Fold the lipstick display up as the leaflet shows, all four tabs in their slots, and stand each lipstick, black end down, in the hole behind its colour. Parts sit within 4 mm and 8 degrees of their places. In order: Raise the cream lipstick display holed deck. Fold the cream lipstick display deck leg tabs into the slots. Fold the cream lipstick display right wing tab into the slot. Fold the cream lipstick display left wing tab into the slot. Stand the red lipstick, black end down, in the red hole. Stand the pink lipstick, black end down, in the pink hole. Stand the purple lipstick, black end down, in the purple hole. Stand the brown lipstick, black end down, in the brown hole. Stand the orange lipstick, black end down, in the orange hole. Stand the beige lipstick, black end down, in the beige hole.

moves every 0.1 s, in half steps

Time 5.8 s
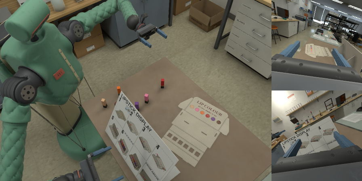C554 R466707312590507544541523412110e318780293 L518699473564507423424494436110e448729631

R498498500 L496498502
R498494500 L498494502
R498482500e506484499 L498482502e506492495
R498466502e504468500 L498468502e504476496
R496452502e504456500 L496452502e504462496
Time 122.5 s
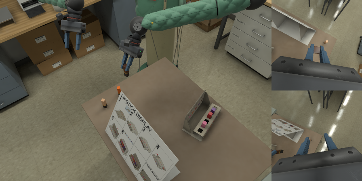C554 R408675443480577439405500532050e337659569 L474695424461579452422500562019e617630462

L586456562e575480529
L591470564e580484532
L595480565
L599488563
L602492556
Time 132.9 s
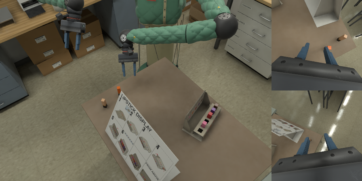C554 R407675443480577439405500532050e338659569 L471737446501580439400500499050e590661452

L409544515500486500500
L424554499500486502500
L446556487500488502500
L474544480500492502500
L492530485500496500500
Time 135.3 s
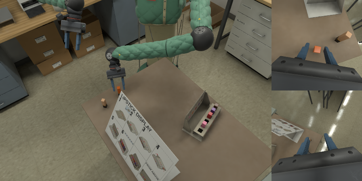C554 R408675443480577439405500532050e338659568 L455760437509580441401500485050e570676452

L502502498498498500500
hold
L502496504500500500460
L502496502500500500460
L502498500500500500460
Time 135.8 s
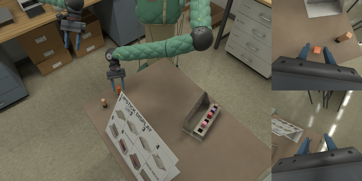C554 R408675443480577439405500532050e338659569 L455760437509580440401500485035e570677452

L502498502500500500460
L504496502500500500475
L502496502
hold
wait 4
L523480492500504500500
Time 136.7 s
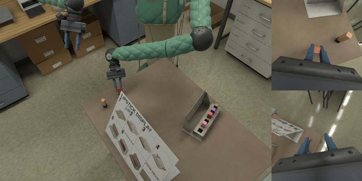C554 R408675443480577439405500532050e338659568 L455760437509580441401500485019e569677452

L546464479500506500500
L573454467500510500500
L587454461500512500500
L590454457500514500500e602464500
Re502502496 L590452457500514500500e601464502
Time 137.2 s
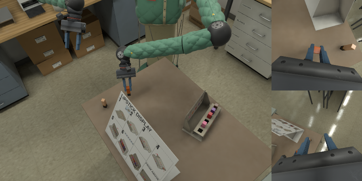C554 R408675443480577439405500532050e338659568 L473750429504580440400500494019e591668451

L588450459500514500500e601468508
L586446457500514500500e600468512
L589450461500512500500e596476517
L588442459500512500500e601470522
L586440459500514500500
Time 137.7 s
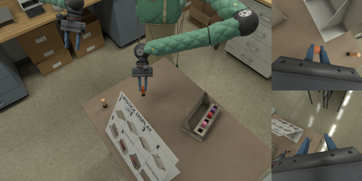C554 R408675443480577439405500532050e337659569 L495737418496580440400500506019e619658456

L586440459500514500500
L584440460500514500500
L586438459500514500500
L585440462500514500500
L586440459500514500500e580482540
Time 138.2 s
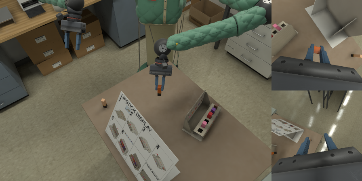C554 R408675443480577439405500532050e337659569 L517723407489580441402500519019e644652466

L587442461500514500500e572482541
L585440462500512500500
L586438459500512500500
L586438459500514500500
L587442461500514500500
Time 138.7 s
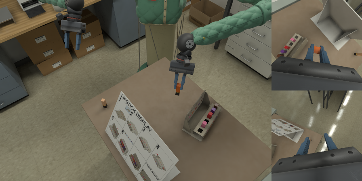C554 R408675443480577439405500532050e337659569 L538708397482580443405500531019e664648478

L587442461500514500500e552496539
L588446459500514500500e548498538
L588460459500514500500e541508532
L588492459498512500500e539522528
L585526462498512500500e534534523
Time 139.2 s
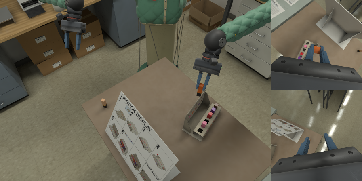C554 R408675443480577439405500532050e337659569 L561698386475580446409500542019e678649490

L569562469500514500500e523542512
L554584477500514500500e517544506
L537600484500514500500
L527604491500514500500
L518604494500514500500
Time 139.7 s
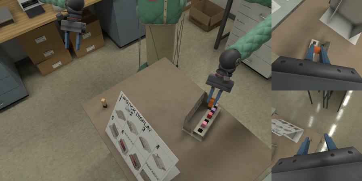C554 R408675443480577439405500532050e337659569 L574720380468580449415500553019e684660493

L512602497498512500500e490540485
L506598499498512502500
L504588502500512500500
L502570504500508500500
L500548504500506500500
